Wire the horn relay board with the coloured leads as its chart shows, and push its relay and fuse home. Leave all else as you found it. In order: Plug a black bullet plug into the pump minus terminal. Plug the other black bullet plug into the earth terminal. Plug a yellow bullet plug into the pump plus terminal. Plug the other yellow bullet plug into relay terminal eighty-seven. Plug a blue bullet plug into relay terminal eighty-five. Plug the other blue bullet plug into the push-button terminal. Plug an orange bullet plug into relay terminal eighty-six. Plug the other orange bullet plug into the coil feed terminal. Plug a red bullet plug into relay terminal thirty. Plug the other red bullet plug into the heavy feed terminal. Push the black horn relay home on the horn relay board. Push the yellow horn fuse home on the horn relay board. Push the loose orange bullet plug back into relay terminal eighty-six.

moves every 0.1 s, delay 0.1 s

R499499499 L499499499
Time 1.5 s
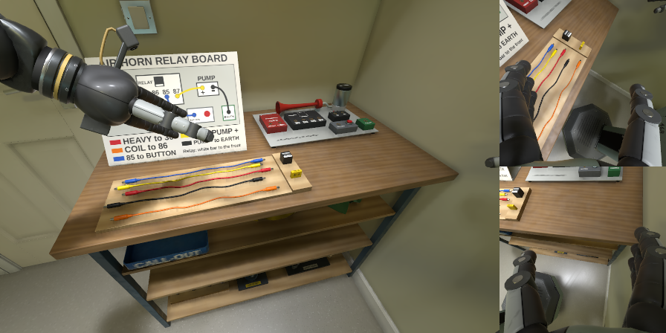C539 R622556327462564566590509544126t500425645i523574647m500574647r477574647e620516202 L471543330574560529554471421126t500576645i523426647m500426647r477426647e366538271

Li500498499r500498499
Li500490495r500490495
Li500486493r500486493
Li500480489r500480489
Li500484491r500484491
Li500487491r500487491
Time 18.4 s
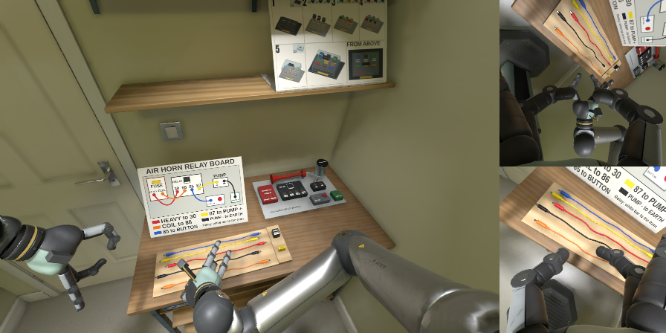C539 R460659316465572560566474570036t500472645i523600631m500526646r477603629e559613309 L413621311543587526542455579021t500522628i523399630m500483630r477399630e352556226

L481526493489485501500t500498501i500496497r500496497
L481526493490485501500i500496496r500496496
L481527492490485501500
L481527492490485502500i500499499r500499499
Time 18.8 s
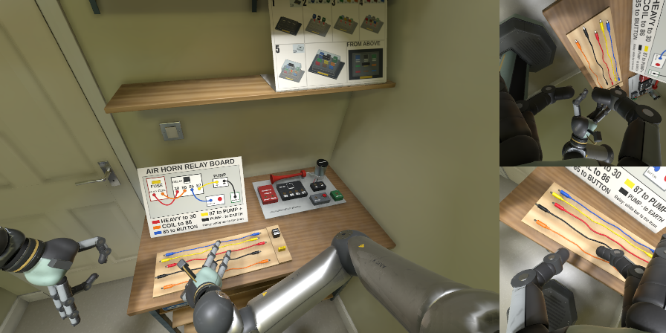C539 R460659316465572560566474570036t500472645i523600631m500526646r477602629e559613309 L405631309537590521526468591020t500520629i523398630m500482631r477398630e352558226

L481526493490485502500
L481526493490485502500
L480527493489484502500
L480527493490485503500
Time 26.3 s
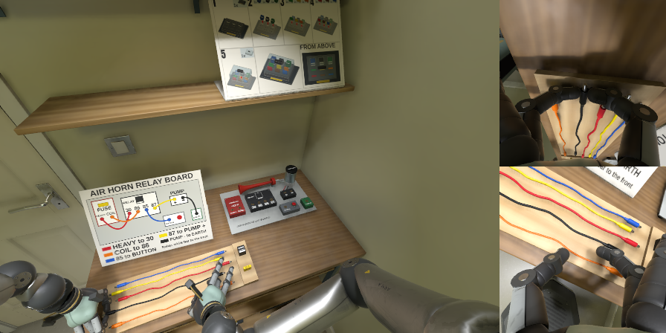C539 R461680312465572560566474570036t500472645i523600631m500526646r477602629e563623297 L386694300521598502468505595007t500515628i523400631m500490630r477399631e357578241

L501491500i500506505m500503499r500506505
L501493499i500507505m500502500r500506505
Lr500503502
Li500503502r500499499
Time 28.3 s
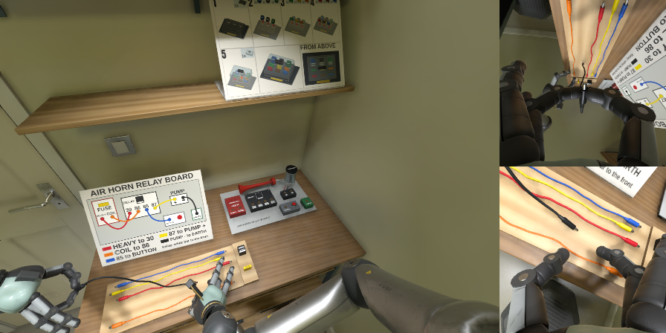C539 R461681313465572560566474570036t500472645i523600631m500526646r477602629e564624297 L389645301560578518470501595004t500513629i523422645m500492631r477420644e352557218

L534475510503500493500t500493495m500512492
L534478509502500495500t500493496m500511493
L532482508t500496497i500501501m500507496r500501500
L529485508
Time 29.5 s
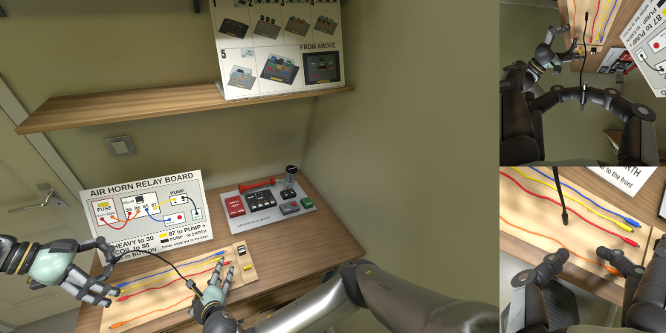C539 R461681313465572560566474570036t500472645i523600631m500526646r477602629e563624297 L415626310570568522470500595004t500513629i523422645m500492631r477423645e352557221

L502499499
R502499500
hold
hold
hold
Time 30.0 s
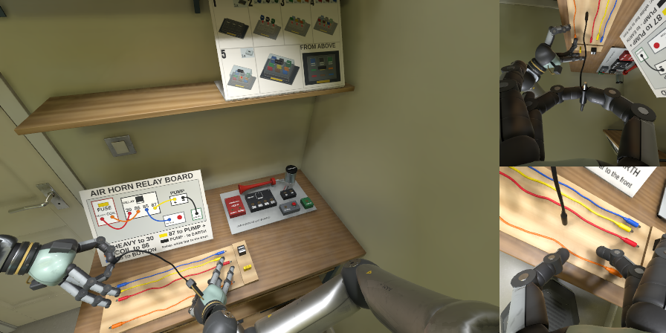C539 R461681313465572560566474570036t500472645i523600631m500526646r477602629e564624297 L415626310570568522470500595004t500513629i523422645m500492631r477423645e352557221

R495501500500500504500t500503500i500502498m500498500
R488504502500500508500t500504500m500496500
R483505504500500512500t500504500
R480505505499499514500t500504500m500496500
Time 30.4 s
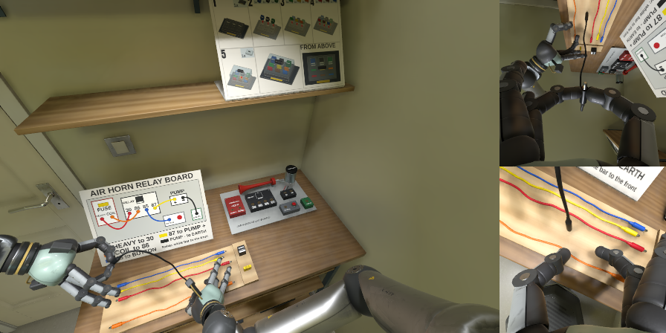C539 R457682314459569560568480570031t500475645i523600632m500524646r477602629e565626294 L415626310570568522470500595004t500513629i523422645m500492631r477423645e352557220

R482506506499499511500t500504500i500503497m500496500
R484506508500499508500t500502500e496503495
R486505510t500507498i500501499m500490497r500497503e492500500
R489504510500500502500t500501500i500504497m500499500r500500499e491500500
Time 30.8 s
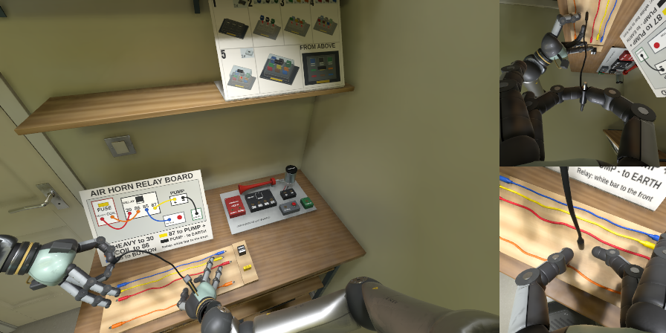C539 R449685317449563559570490571023t500478645i523599632m500520646r477602629e565629289 L415626310570568522470500595004t500513629i523422645m500492631r477423645e352557221

R494502506t500504499i500503497m500495499r500499501
Rt500498501i500504496m500504502r500501499
Rr500503497
Rt500498501r500503497
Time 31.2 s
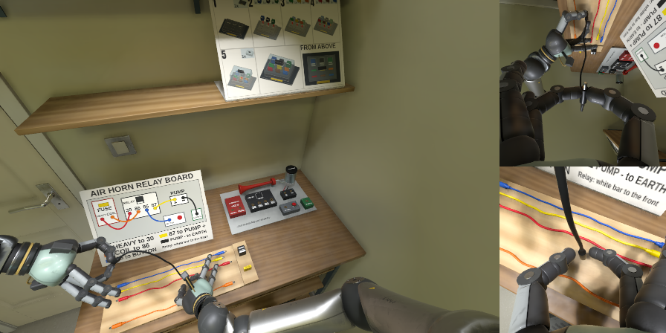C539 R446686320449563559570491571018t500481644i523601630m500517646r477600631e562629288 L415627310570568522470500595004t500513629i523422645m500492631r477423645e352557221

hold
Rr500503497
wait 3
R501499499499500499500t500501500m500499500r500502498
R500498499t500504500m500496500
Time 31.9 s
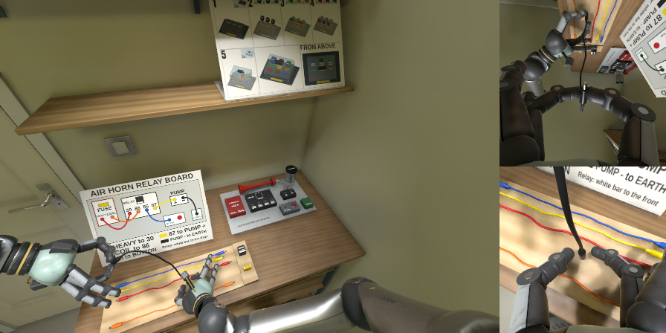C539 R446686320449563559570491571022t500479645i523603629m500519647r477600631e562629289 L415627310570568522470500595004t500513629i523422645m500492631r477423645e352557221

Rt500505500m500495500
Rt500505500m500495500
Rt500505500m500495500
Rt500505500m500495500
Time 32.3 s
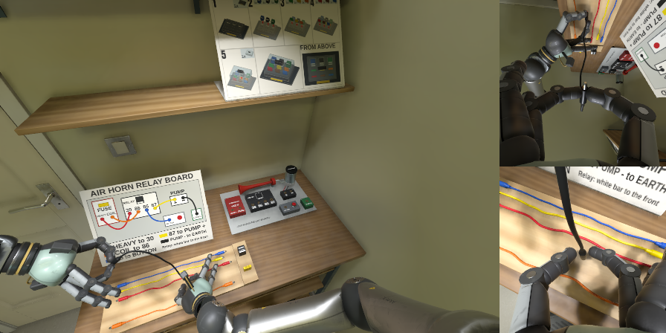C539 R446686320450564558570491571014t500483645i523603629m500515647r477600632e562629289 L415627310570568522470500595004t500513629i523422645m500492631r477423645e352557221

Rt500505500m500495500
Rt500502500m500498500
Rt500506497i500498502m500488495r500502498
R506497503500501500500t500514493i500495504m500477487r500499501 L506498502
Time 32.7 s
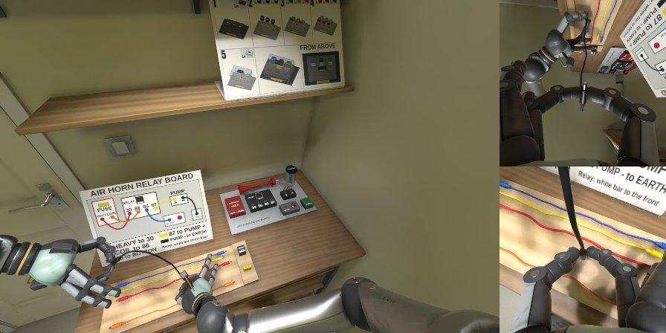C539 R446686320449564558570491571008t500487645i523603629m500512647r477600632e562629289 L415627310570568522470500595004t500513629i523422645m500492631r477423645e352557221

R513493510500504500500t500519489i500494505m500469481r500496503 L513496508500500499500
R523488519500507501500t500519490i500494505m500471482r500494505 L523493515
R532484527500510501500i500494505m500470483r500493505e520493507 L530490521501500499500e500508525
R538481531500511501500t500518491i500493505r500493505e523491509 L535489524501500499500
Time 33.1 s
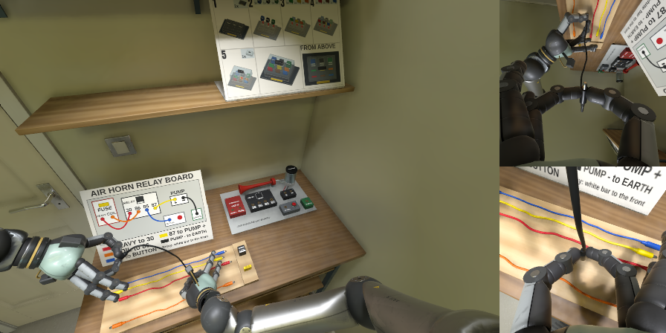C539 R451683324453564561574491567004t500489644i523597633m500510646r477596635e566629289 L420625314570568522470500595004t500513629i523422645m500492631r477423645e352559225

R539481532500512502500i500493505e523491507 L537488525501499499500
R539482533500512502500i500493504r500495503e523491505 L538491525501499498500
R538485532500511501500i500493504r500496503e522491503 L536493525
R539489533500511501500i500493504r500496502e522492500 L536497525501499499500
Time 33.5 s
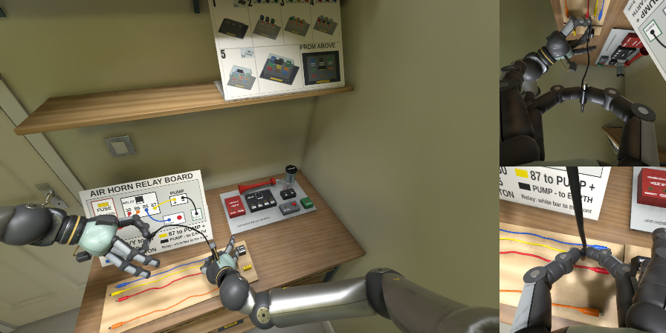C539 R468675338463563568585493553004t500489644i523590639m500510646r477589640e576624292 L436621324572566523469500595004t500513629i523422645m500492631r477423645e353564239

R541493535500511501500i500493504e522493497 L538501527501499498500
R541496535500510501500i500493504r500499500e521494496 L539504527t500495497i500501500
R542496535500510501500i500494503r500498501e520494495 L540505527500500499500
R541497534500510500500r500496502e518495495 L538505526501499499500
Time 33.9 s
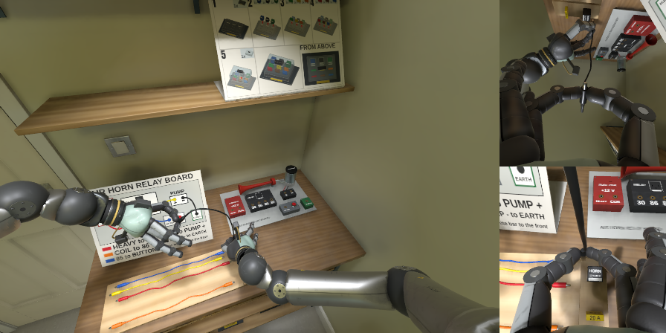C539 R486673354473563573592495538004t500489644i523582643m500510646r477585642e587621291 L452622336573564524469500595004t500513629i523422645m500492631r477423645e359570256

R541497534501510500500e515495495 L538505526501499498500
R541497534501510501500e514496495 L538505526m500508496
R541496535500510501500r500497501e512496496 L538505527501499499500m500507496
R540496535500510501500e509497497 L538505527501499498500m500508496
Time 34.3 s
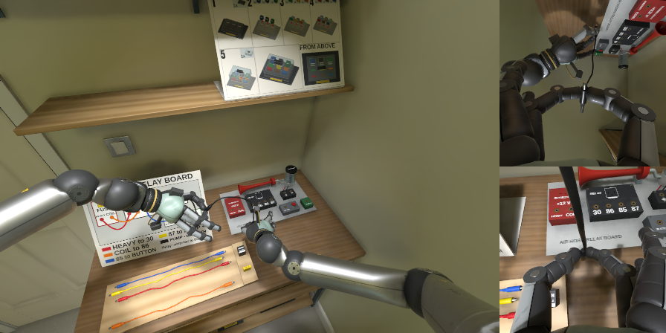C539 R502672367483563576597495526004t500489644i523578645m500510646r477582644e594619288 L466624347574562524468500595004t500513629i523423645m500492631r477423645e368575272

R541496535500510501500e507497498 L538505527t500494497m500509495
R540497534500510501500r500498501e504497500 L538505526501499499500t500493496m500511494
R540496535500510501500e498503497 L538505526501499499500t500492495m500512493
R541496535500510501500e494506496 L538505526501499498500t500491495m500513492
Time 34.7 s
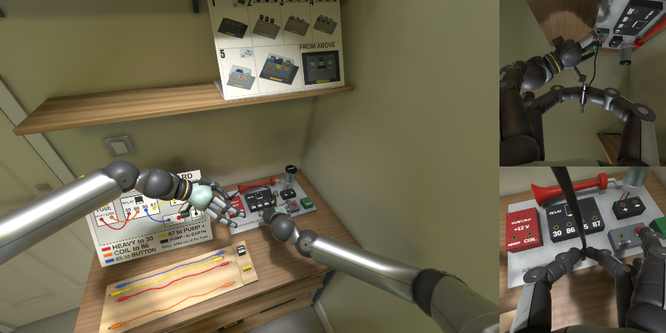C539 R520671383494563577599497511004t500489644i523578645m500510646r477579645e597617287 L483627359575561525468500595004t500513629i523423645m500492631r477423645e381579285

R540497533500510501500e494503501 L537505526t500491494m500514491
R539495534501509501500e492501506 L536505526501499499500
R537495533500509500500e487504505 L534505525501499499500
R531496527500508500500 L528504520501499499500
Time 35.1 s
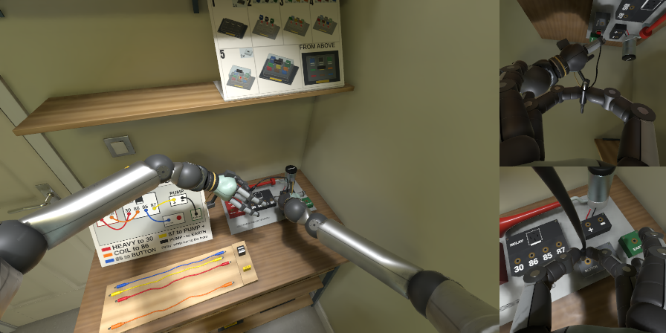C539 R540670400505563577600499494004t500489644i523578645m500510646r477578645e595618287 L502630372576559526467500594004t500513629i523423645m500492631r477423645e397581296

R522497518500506500500 L520502513
R512497510 L511500507501500499500
R503498502 Lt500494496m500510494
R500498498501501500500 Lt500496497m500507496
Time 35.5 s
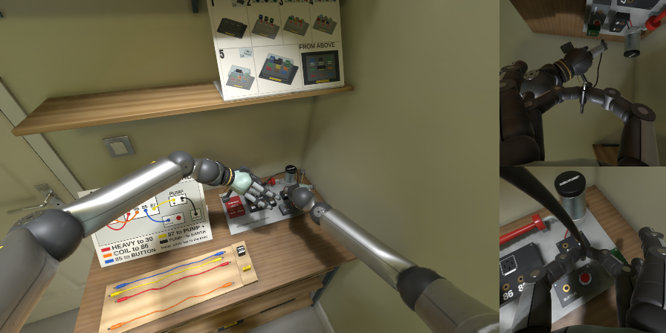C539 R550670409512564576599499485004t500489644i523578645m500510646r477578645e591619288 L511632379577558527467500594004t500513629i523423645m500492631r477423645e408581301

R499498498
R499499499500500500500
hold
hold
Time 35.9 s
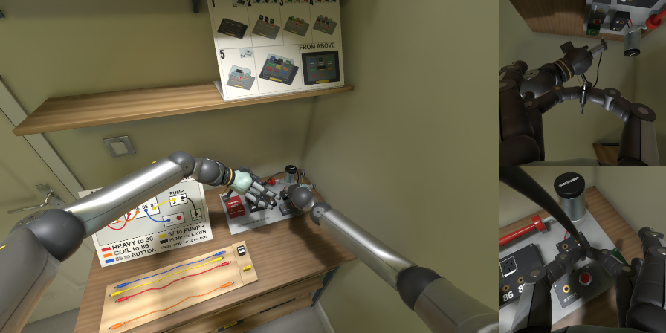C539 R551669410512563576599499485004t500489644i523578645m500510646r477578645e592619289 L512631380577557527467500594004t500513629i523423645m500492631r477423645e408582302

hold
L499498498
R498498498 L497498497
hold
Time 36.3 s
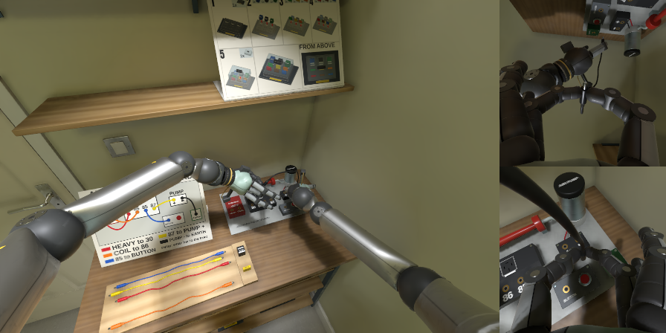C539 R551670410512563576599499485004t500489644i523578645m500510646r477578645e591619289 L512631380577557527467500594004t500513629i523423645m500492631r477423645e408582301

R498498498
hold
hold
R499501508 L499501507
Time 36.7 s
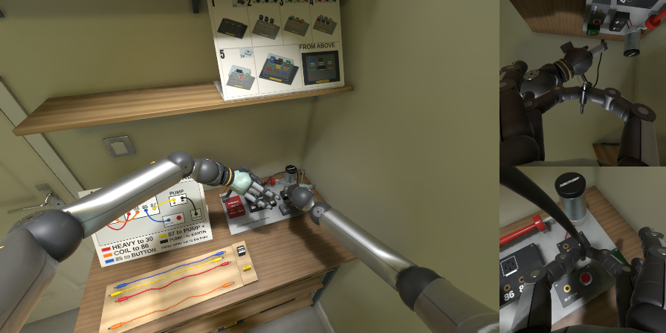C539 R550669410512563576599499485004t500489644i523578645m500510646r477578645e591619289 L511631379577557527467500594004t500513629i523423645m500492631r477423645e407582301

R499503518 L499503517
R498505526 L498505526
R498506528 L498507529
R499504524e480492521 L498505524
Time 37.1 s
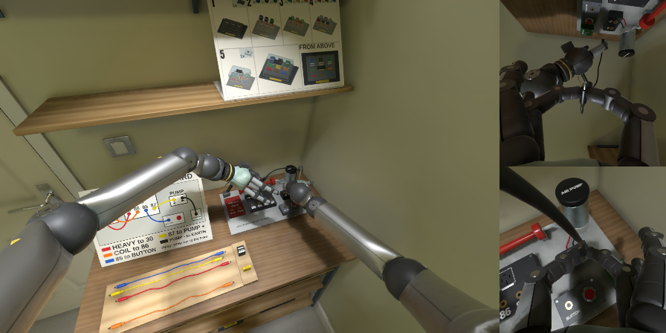C539 R550672418512563576599499485004t500489644i523578645m500510646r477578645e586619293 L511633388577557527467500594004t500513629i523423645m500492631r477423645e414580304

R499502518e484492518 L498502516
R499499508 L498500507
R499498500
hold
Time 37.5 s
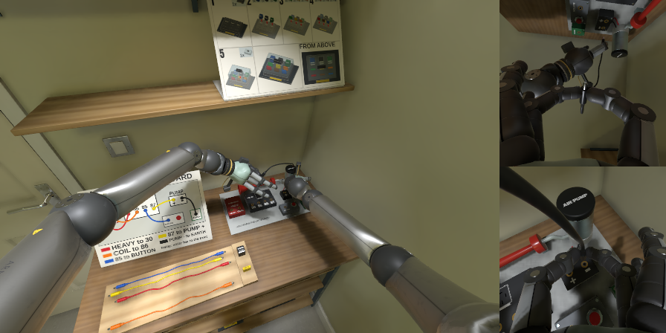C539 R550673425512563576599499485004t500489644i523578645m500510646r477578645e580616299 L511635395577557527467500594004t500513629i523423645m500492631r477423645e422577306

L499499498500499500500
hold
hold
R498504499500500498500t500517492m500469482
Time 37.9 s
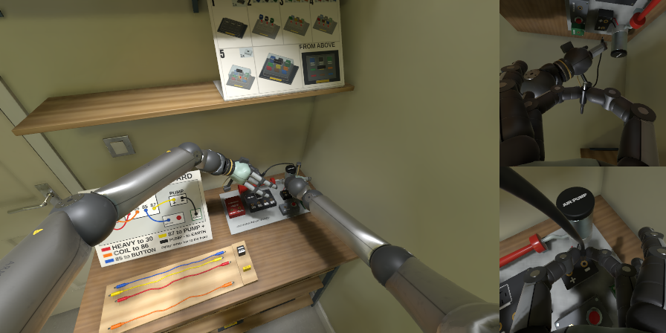C539 R550673425512563576599499485004t500489644i523578645m500510646r477578645e580616299 L511635395577557528466500594004t500513629i523423645m500492631r477423645e423577307

R498510498499500496500
R498513497499500496500
R499512498500501497500
R499509498
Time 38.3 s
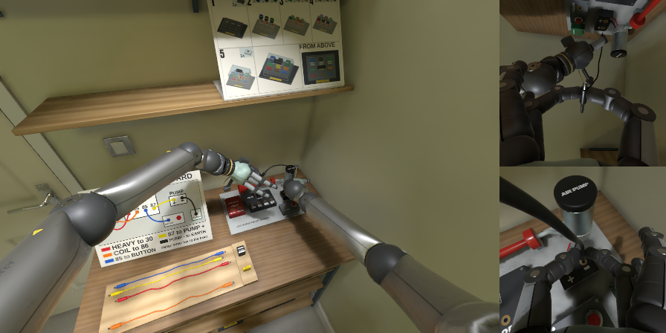C539 R550678425515564576599494485004t500488644i523578645m500510646r477578645e578616300 L511635395577557528466500594004t500513629i523423645m500492631r477423645e423577307

R499506498
R500504498
R499504498
R500505498
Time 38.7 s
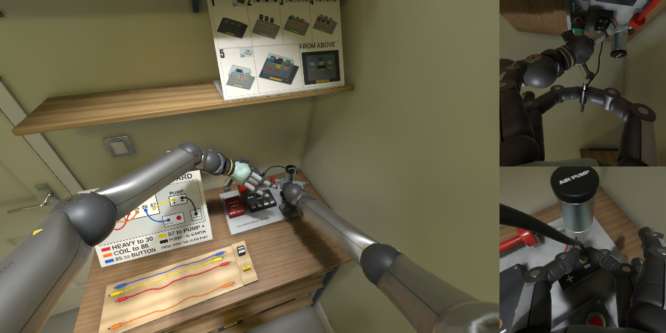C539 R550681425516563576599494484004t500488644i523578645m500510646r477578645e575616301 L511635395577557528466500594004t500513629i523423645m500492631r477423645e422577307

R499506498
R499509498
R500512498
R500515497
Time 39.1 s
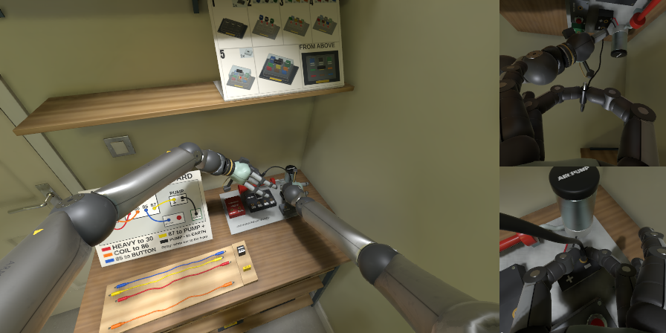C539 R550682426516562576599494484004t500489644i523578645m500510646r477578645e574617302 L511635395577557528466500594004t500513629i523423645m500492631r477423645e423577307

R500517496
hold
hold
hold
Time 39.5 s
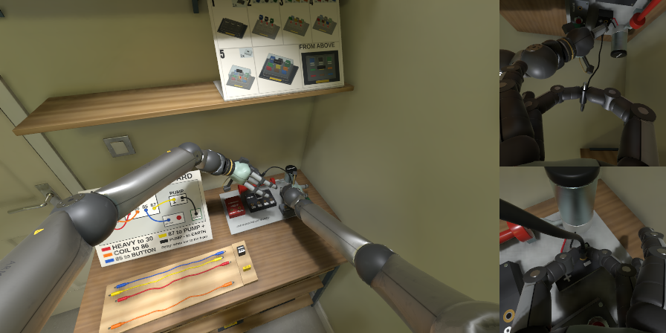C539 R550686425516563576599494484004t500489644i523578645m500510646r477578645e572617302 L511635395577557528466500594004t500513629i523423645m500492631r477423645e423577307

hold
R500507498
R499509498
hold
hold
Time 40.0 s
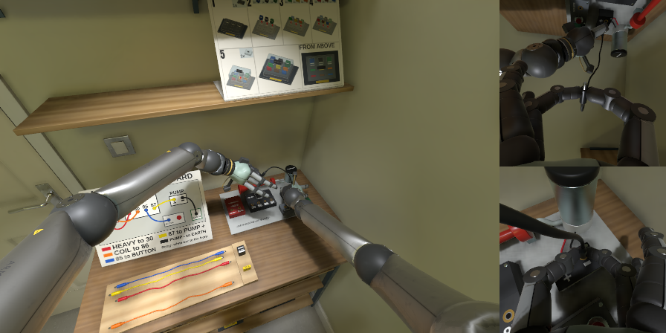C539 R550686425516562576599494484004t500489644i523578645m500510646r477578645e572617302 L511635396577557528466500594004t500513629i523423645m500492631r477423645e423577308

hold
R499505499
R499502499
R499499499e501496504
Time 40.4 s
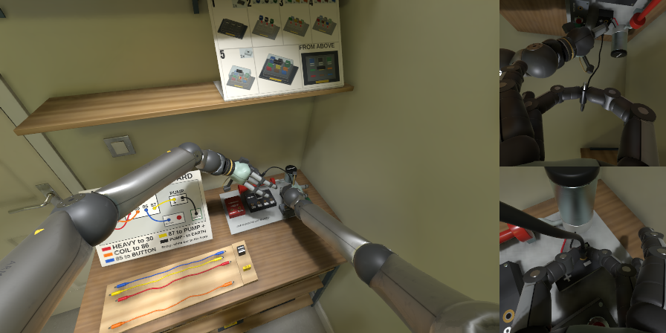C539 R550686426516562576599494484004t500489644i523578645m500510646r477578645e572617303 L511635396577557528466500594004t500513629i523423645m500492631r477423645e423577308

R499497499e501496504
R499497499
R499497499
hold
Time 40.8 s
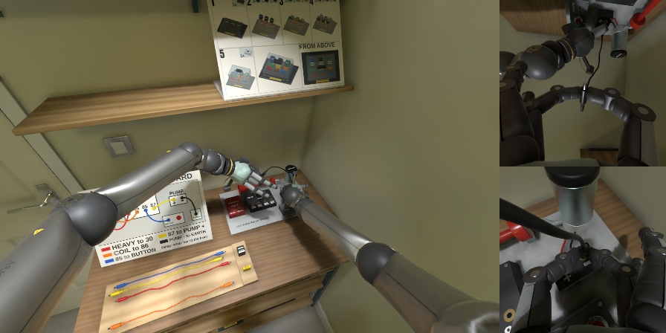C539 R550686425516563576599494484004t500488644i523578645m500510646r477578645e573616302 L511635395577558528466500594004t500513629i523423645m500492631r477423645e423577307

hold
R498498500t500509496m500484492
R497499500t500500499m500499500
Rt500499500m500501500
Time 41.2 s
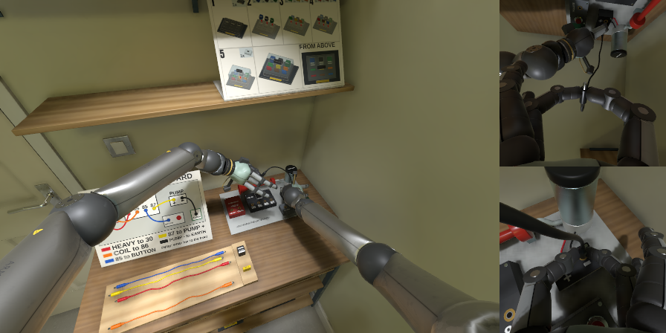C539 R550686425516563576599494484004t500488644i523578645m500510646r477578645e573616302 L511635395577557528466500594004t500513629i523423645m500492631r477423645e422577307

R498498498t500499500
R497494492t500499500m500499499
R497490484t500498500m500499499
R496486477t500495500i500502499m500503499r500502499
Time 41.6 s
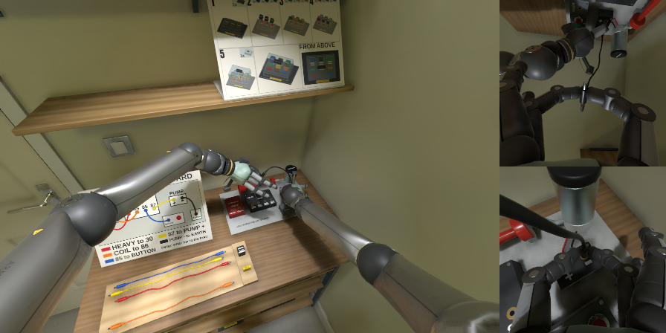C539 R549685424516563576599494484009t500487644i523578645m500514647r477578645e574617300 L511635395577558528466500594004t500513629i523423645m500492631r477423645e423577307

R497482472t500493501i500513493m500507500r500513493 L500499496
R498480467500499501500t500493501i500516491r500519489 L505506491503501498500
R501481462501497502500i500516490r500519488e532502477 L511513486505501497500
R508484457501495504500i500513491r500513491e541499469 L516517482507500496500
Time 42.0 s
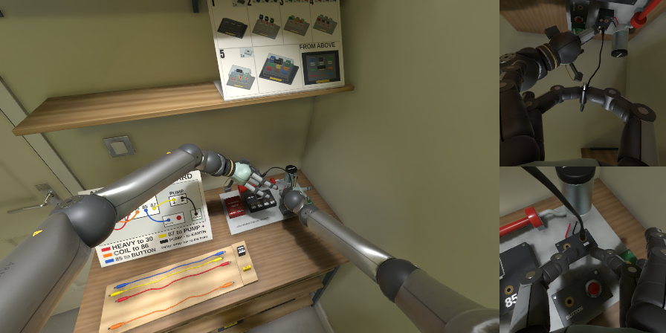C539 R548678412515563576599495485018t500482644i523587640m500518646r477588640e585620292 L512636394578556528467499594004t500513629i523423645m500492631r477423645e422579306

R515487452501493507500i500510492r500508494e546497461 L519519479508500495500t500496498
R518489450502491509500e543498452 L519522477508501494500
R519490450502491509500t500499500r500502498e539495449 L520521478508501494500
R518490451502491509500i500504497r500502498e535490449 L519521478508501495500
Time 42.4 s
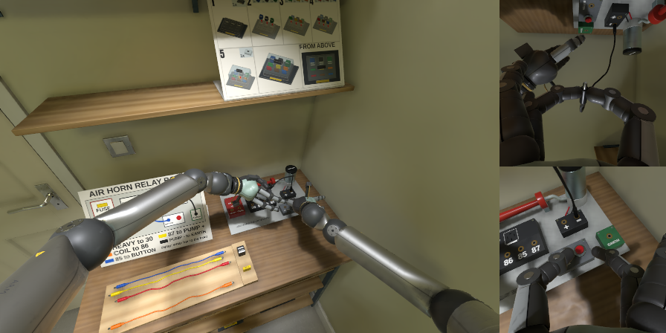C539 R553672392502563578600504494023t500479645i523600631m500520646r477601631e604619274 L520645386582547533468491594004t500513629i523423645m500492631r477423645e418591301

R516489452503490510500e534483451 L518522478508501495500t500495497
R508485457503489511500i500503497r500503497e532476461 L518521479508501495500
R500481462502487512500e531470472 L519521479508501495500
R490479472502487513500e524473485 L516517483507500495500t500496498
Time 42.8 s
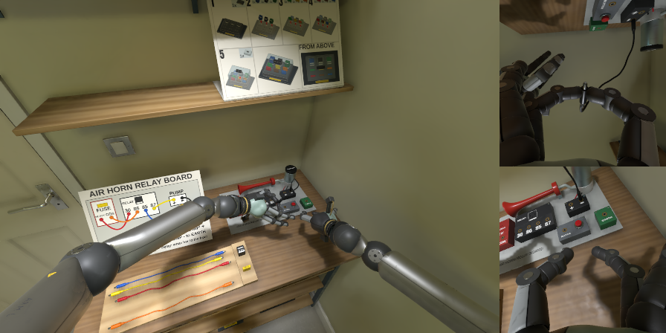C539 R559667372481558579598519509023t500479645i523603629m500520646r477600631e619611253 L529654377586537536468483593004t500513629i523423645m500492631r477423645e420602295

R482477480503487513500r500504496e516479493 L512514486506500496500
R479476485503487513500e511484497 L506508492
R478476488502487513500e507488500
R477482494502489511500e501498504 L499499498
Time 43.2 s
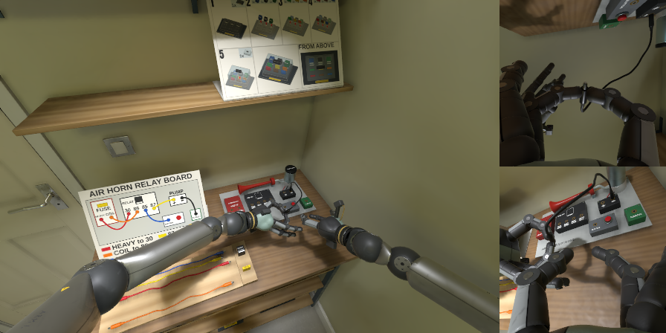C539 R553658364459550576590535526023t500478645i523603629m500520646r477600632e627601248 L534660371588529538468477592004t500513629i523423645m500492631r477423645e423609291

R478490501502492508500e494508509
R482499508501496505500e489515511
R487504512e488516512
R492504507
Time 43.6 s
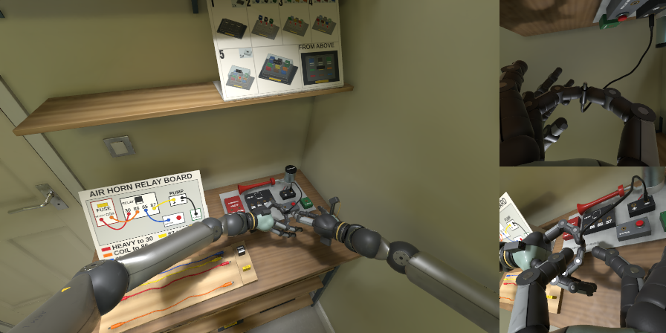C539 R543652364441540571579547539023t500478645i523603629m500520646r477600631e626603251 L534660371588529538468477592004t500513629i523423645m500492631r477423645e423609291

hold
hold
R500499498
hold
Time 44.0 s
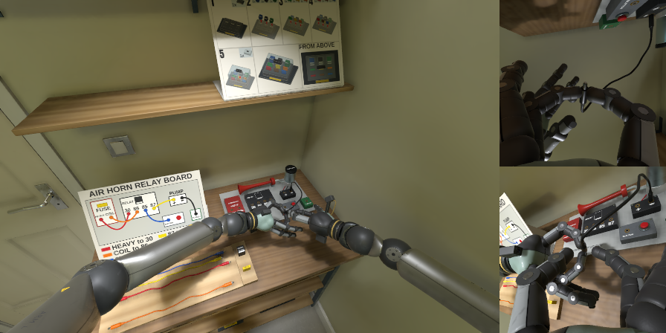C539 R541653366441540570579548539023t500478645i523603629m500520646r477600631e624606252 L534660371588529538468477592004t500513629i523423645m500492631r477423645e423609291

hold
R495503503501500498500
R491506507501501497500
R490506508501501497500
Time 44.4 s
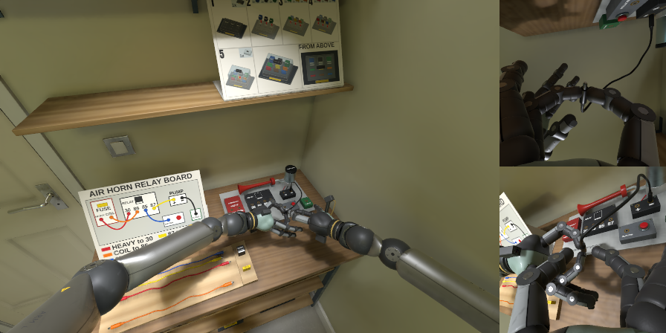C539 R541653366441540571579547539023t500478645i523603629m500520646r477600631e623607253 L534660371588529538468477592004t500513629i523423645m500492631r477423645e423609291

R491506506501501497500
R495503503
R498500500
R499499499501500500500
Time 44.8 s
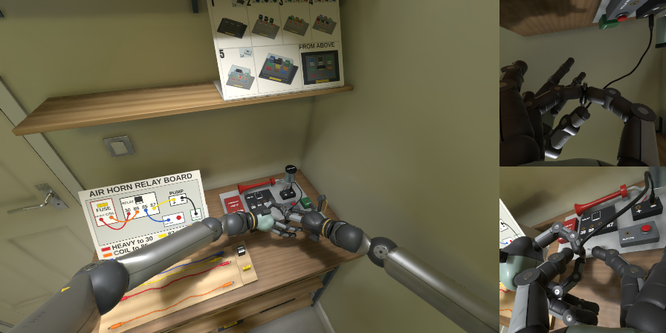C539 R537656370444541572582543539023t500478645i523603629m500520646r477600631e619611255 L534660371588529538468477592004t500513629i523423645m500492631r477423645e423609291

R499499498
hold
Rt500501500m500499500r500503498
R499498499499500500500t500505500m500496500
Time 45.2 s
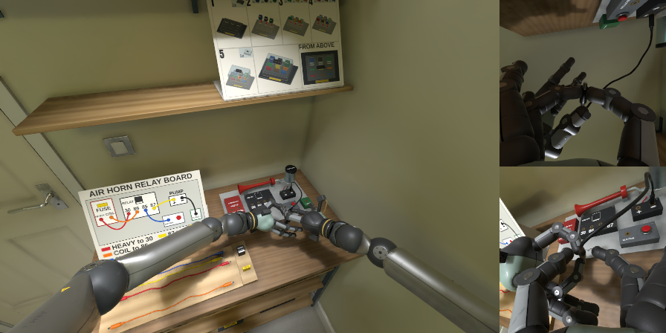C539 R537656370444541572581543539023t500478645i523603629m500520646r477600631e619611255 L534660371588529538468477592004t500513629i523423645m500492631r477423645e423609291

hold
R499498499t500505500m500496500
Rt500505500m500496500
Rt500505500m500496500
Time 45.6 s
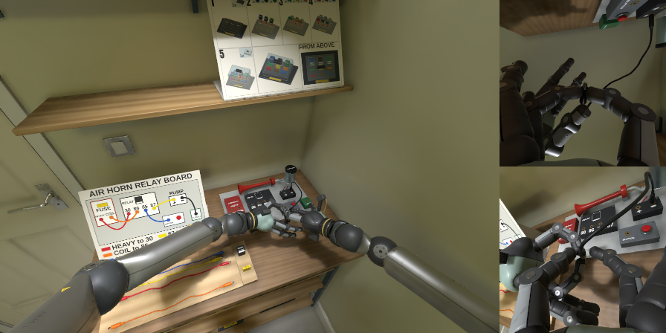C539 R537656370444542572581543539016t500483645i523603629m500516646r477602629e619611256 L534660371588529538468477592004t500513629i523423645m500492631r477423645e423609291

Rt500505500m500496500
Rt500505500m500496500
Rt500499500m500495500
Rt500507497i500498502m500489496r500498502 Lm500506497
